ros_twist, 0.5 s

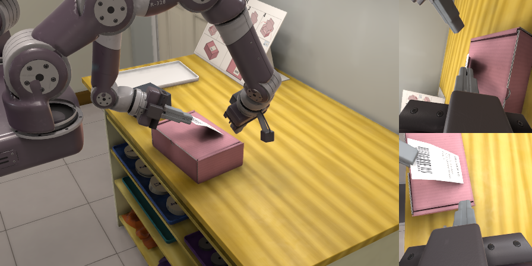R 533 -143 140, 16 58 -80, 98 3 21, 0. L 446 -38 142, 84 -36 -41, -44 -2 -90, 0. Base. Camera -101 -976 737, 46 73 -51, 85 -53 -1

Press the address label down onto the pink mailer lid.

right_twist: {linear: {x: 0.009, y: 0.185, z: -0.032}, angular: {x: 0.00, y: -0.01, z: 0.05}}
right_gripper: {position: 0.000}
left_twist: {linear: {x: -0.027, y: 0.001, z: -0.089}, angular: {x: 0.00, y: 0.00, z: -0.02}}
left_gripper: {position: 0.000}
cmd_vel: {linear: {x: 0.000, y: 0.000}, angular: {z: 0.000}}
